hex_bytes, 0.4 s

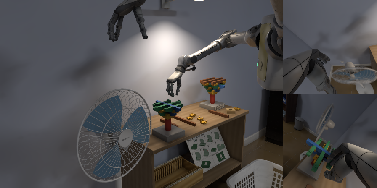R 199 375 1382, -1 100 -3, -83 -2 -56, 24, tips 15 30 134, 25 71 136, 7 71 135, -11 43 71. L -42 -1 826, 0 100 0, 94 0 -35, 104, tips 9 10 133, 25 -112 135, 6 -113 135, -11 -113 131. Base. Camera 629, -1 26 97, 100 5 0

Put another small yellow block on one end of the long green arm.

7413FEA4A800800800C3F8008008008008008008008008008008008008027FB802800800800000800800800800800800800800800800800800800800800
